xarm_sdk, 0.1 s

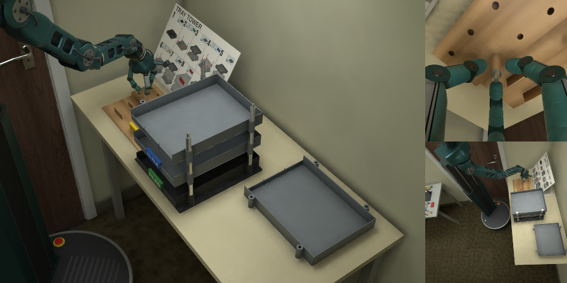R 277 483 79, 0 0 -100, -54 -84 0, 28, tips 0 -22 152, 19 11 153, -19 11 153. Base. Camera 695 -1142 1363, -7 73 -68, 100 10 0
arm.set_servo_cartesian([277.5, 483.1, 79.3, 179.9, 0.1, -32.3])
arm.set_gripper_position(160)
arm.move_thumb(0.0, -22.0, 152.3)
arm.move_index(19.2, 11.1, 152.8)
arm.move_middle(-19.3, 11.2, 152.8)
base.move(0.0, 0.0, 0.0)

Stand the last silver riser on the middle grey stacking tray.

arm.set_servo_cartesian([277.5, 483.2, 65.1, 180.1, 0.1, -32.4])
arm.set_gripper_position(163)
arm.move_thumb(0.0, -22.5, 153.1)
arm.move_index(19.1, 11.5, 152.9)
arm.move_middle(-19.7, 11.2, 152.9)
base.move(-0.1, 0.0, 0.0)
